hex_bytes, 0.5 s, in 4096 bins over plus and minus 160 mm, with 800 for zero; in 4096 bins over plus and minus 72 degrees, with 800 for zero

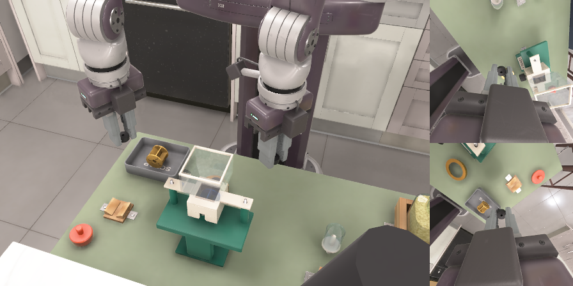R -172 481 535, 0 100 0, -78 0 -63, 20. L 93 481 478, 0 100 0, -82 0 -58, 19. Base. Camera 647, -1 69 73, 100 1 0

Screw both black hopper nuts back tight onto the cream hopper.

AF87C17F380A807192E018AAA668068097FE1D8E0E800800800
